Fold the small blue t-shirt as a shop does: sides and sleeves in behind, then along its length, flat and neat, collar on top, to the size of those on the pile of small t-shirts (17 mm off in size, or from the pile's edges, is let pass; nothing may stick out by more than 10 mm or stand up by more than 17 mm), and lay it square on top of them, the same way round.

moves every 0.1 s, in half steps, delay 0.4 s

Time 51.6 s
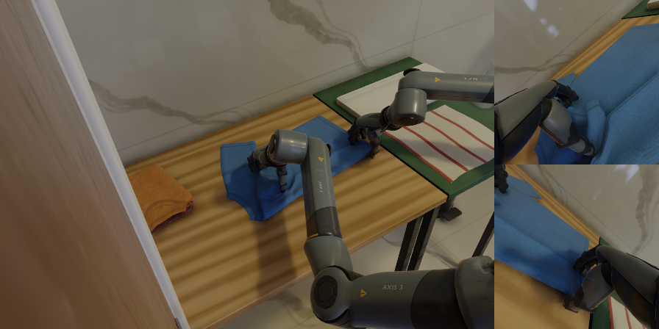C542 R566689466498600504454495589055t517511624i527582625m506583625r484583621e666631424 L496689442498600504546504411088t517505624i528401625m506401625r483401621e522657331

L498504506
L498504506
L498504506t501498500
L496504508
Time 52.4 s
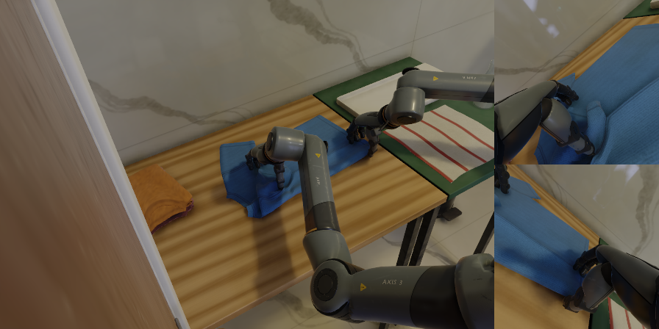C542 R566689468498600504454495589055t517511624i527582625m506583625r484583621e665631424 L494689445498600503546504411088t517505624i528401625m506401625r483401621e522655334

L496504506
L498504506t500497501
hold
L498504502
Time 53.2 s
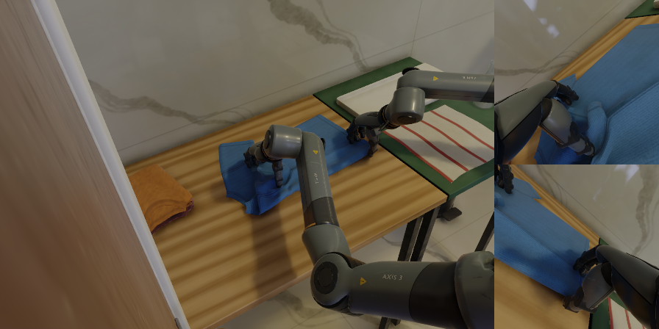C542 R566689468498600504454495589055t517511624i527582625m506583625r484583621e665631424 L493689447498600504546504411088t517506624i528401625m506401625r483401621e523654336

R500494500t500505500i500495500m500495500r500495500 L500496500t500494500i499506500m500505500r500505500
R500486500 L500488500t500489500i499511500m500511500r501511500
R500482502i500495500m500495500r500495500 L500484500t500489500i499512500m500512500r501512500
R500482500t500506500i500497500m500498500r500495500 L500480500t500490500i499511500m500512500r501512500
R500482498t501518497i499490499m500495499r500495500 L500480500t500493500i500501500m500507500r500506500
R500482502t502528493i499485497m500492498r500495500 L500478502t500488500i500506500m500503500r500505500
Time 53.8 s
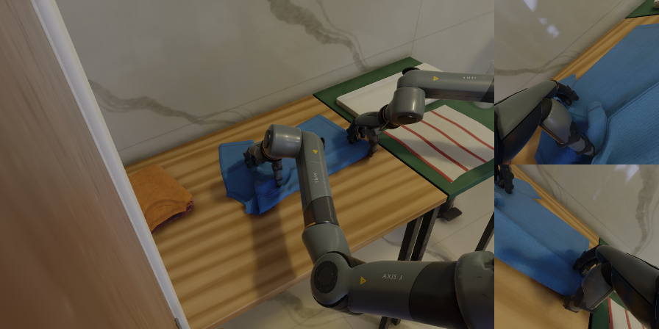C542 R566689468498600504454495589053t517512624i527582625m506582625r484582621e665631424 L493689447499600503546504411085t517504624i528403625m506402625r483402621e523654337

R495472516502500500500t500496500i500502500m500499500r500502500 L495470510502500502500t501476497i499513499m500506499r500504500
R492462530m500503501 L491462515506500504500t500501500i500501500m500502500r500502500
R492466528502500502500 L491466515t500501500i500501500r500503500
R495484514 L495482510t499509500i500497500m500501500r500501500
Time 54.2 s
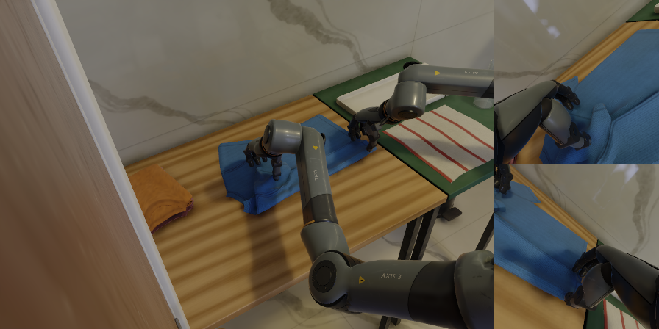C542 R566685468498600504454495589038t517521623i526575624m506577625r485575621e665629424 L493685447498600504546504411059t517491624i527416625m506416625r484417621e522653337

L500496502t500503500m500501500
L500500500502500500500
hold
hold
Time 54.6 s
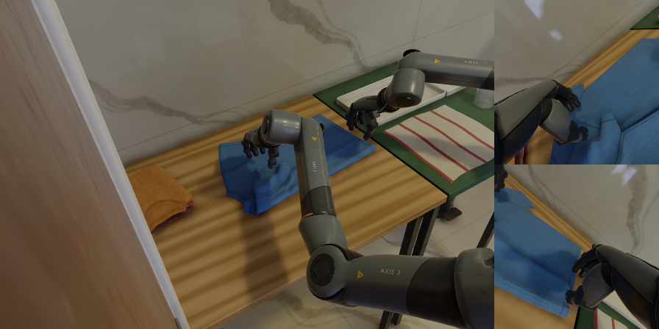C542 R564678472497600505454494589039t517520623i526576624m506576625r485576621e663626425 L491678450496600506546507411047t517483624i527420625m506419625r484420621e521650339

R488496501500498500500 L503498482498500500500t500497500i500503500m500503500r500503500
R476492501498494498500 L506496464t500491500i499509500m500509500r501509500
R464488500496492498500 L505494452496500498500t500488500i499512500m500512500r501512500
R458486501498492498500 L505492444t500489500i499512500m500512500r501512500
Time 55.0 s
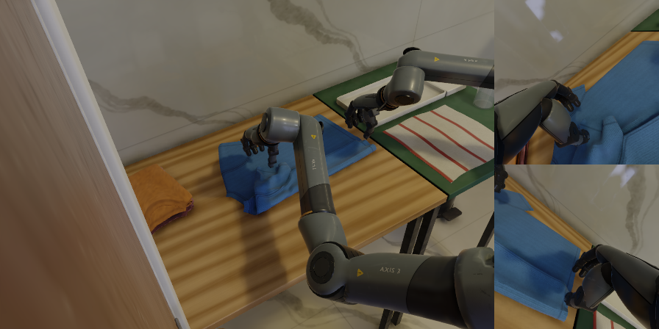C542 R564678473497600506454493589042t517517623i526576624m506576625r485577621e663626425 L491678450496600507546508412049t517486624i527421625m506420624r485421621e521650339

R456486501498490498500 L508492440496500498500t500490500i499512500m500512500r501512500
R456486501496490498500 L508492438494500498500t500490500i500505500m500505500r501506500
R456486501496492498500 L510492438494500496500t500497500i499505500m500505500r500505500
R458486501498492500500 L507494442494500496500t500496500m500503500
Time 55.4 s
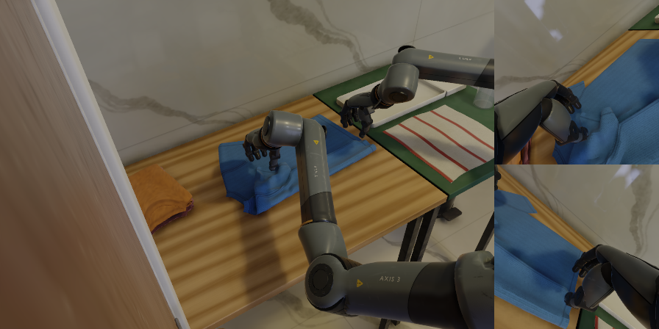C542 R559676473498600504451495587042t517517623i526576624m506576625r485577621e658625425 L492677444497600506546506411034t517479624i526428625m506428625r485428621e520653334

R464488502498492500500 L507494450494500498500t500494498i500505499m500503499
R472490502498494500500 L504494460t500498500i500501500m500502500
R484494501500496500500 L503498478
hold
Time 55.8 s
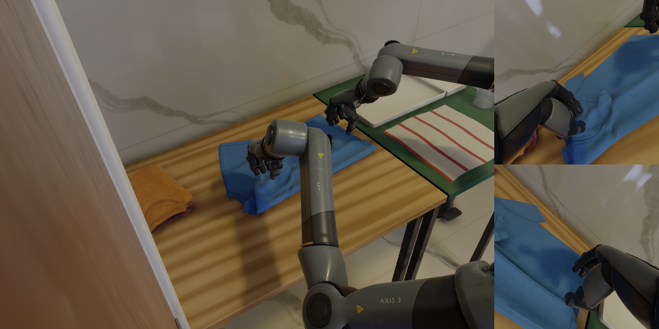C542 R549674474500600501445499584042t517517623i526576624m506576625r485577621e647623423 L494675430499600503546503411013t517468624i525438625m506438625r486439621e518656323

hold
L502500500
hold
hold
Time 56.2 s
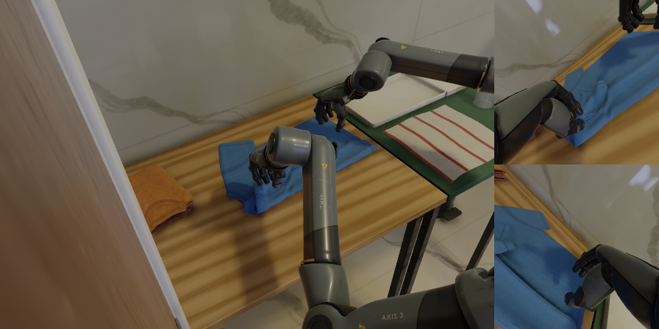C542 R543671474500600500441500581042t517517623i526577624m506576625r485577621e640621421 L495674422499600501546501411008t517465623i525441625m506441625r486440621e517658316

R502500500
R504500502 L502500502 B500500501
B501500502
R504498500 L502500500498502500500 B501500504
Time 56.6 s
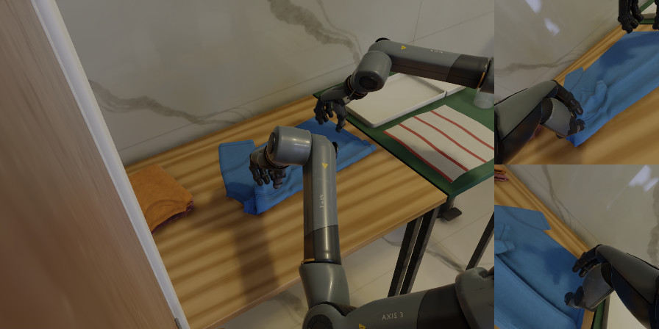C542 R543671474500600500441500581042t517517623i526577624m506576625r485577621e640621421 L496674422500600501546501411009t517466624i525441625m506441625r486440621e517658316

R504500500500502500500 L504500500 B501500506
R506500498 L506498502 B501500507
R512500501 L508498504502502500500 B502500508
R516500503500502500500 L512500507 B502500508
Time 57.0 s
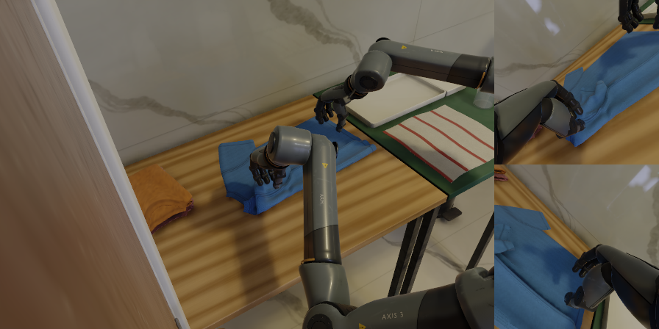C542 R543671474500600500441500581042t517517623i526577624m506576625r485577621e640621422 L496674422500600500546500411009t517466624i525441625m506441625r486440621e517658317

R520500505500504500500 L513500509500502500500 B502500509
R522500507 L515500511500504500500 B502500510
R522500507500504500500 L517500513500504500500 B502500511
R524500505 L519500513500504500500 B503500512
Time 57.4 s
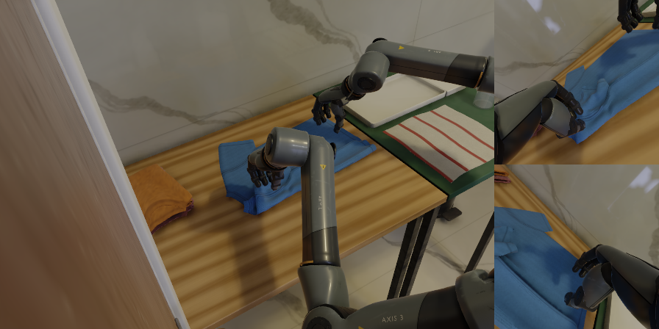C542 R541671473500600500440500580042t517517623i526577624m506576625r485577621e640621423 L494674420500600500547500412009t517466624i525441625m506441625r486440621e516658316

R528500506500504500500 L519498513500504500500 B503500514
R529500510500506500500 L521500515500504500500 B503500515
R533500510 L523500517500506500500 B504500515
R535498510498504500500 L527498520500506500500 B504500516
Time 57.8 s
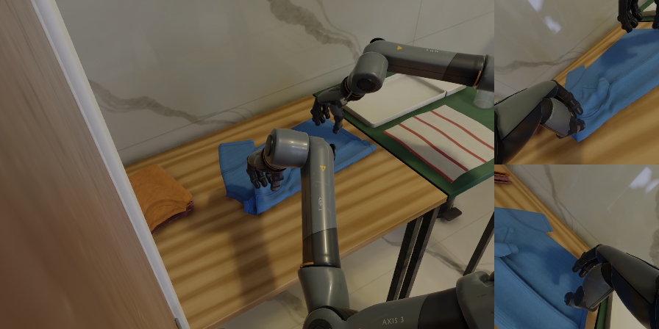C542 R540671473500600500440500580042t517517623i526577624m506576625r485577621e640621426 L494674420500600500547500412009t517466624i525441625m506441625r486440621e517658315

R539500512498508500500e534510506 L529498522500506500500 B504500517
R541500513500508500500 L529500522500506500500 B504500518
R541500513500506498500 L529500522500506500500 B504500518
R543500513500506498500 L531498524500508500500 B504500519
